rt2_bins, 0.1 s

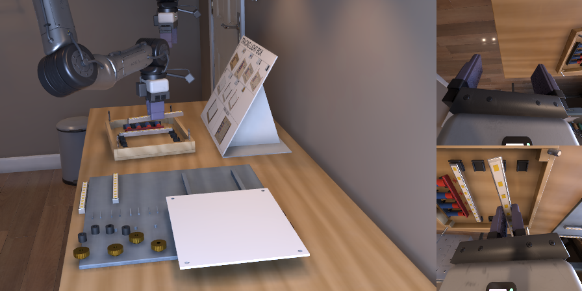R 262 -71 100, 0 0 -100, 51 -86 0, 13. L 223 405 230, 0 0 -100, 0 -100 0, 94. Base. Camera 595 -1625 521, -10 95 -31, 100 9 -3

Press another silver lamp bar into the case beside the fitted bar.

0 121 138 120 128 128 119 255 128 128 128 128 128 128 0 128 128 128
